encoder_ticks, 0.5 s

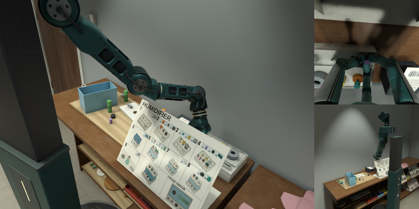R joints 44 35 43 -38 -78 -85, 386 -381 66, 5 2 -100, 65 76 5, 10, tips 0 -13 152, 12 7 152, -12 7 152. Torso joints 789. Base. Camera -391 -585 752, 75 40 -52, 50 -87 5
2551,2451,2540,1613,1162,1080,10,0,-13,152,12,7,152,-12,7,152,789,0,0,2048

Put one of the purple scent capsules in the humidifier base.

2551,2450,2544,1614,1159,1077,17,0,-16,152,15,9,152,-15,9,152,789,0,0,2048
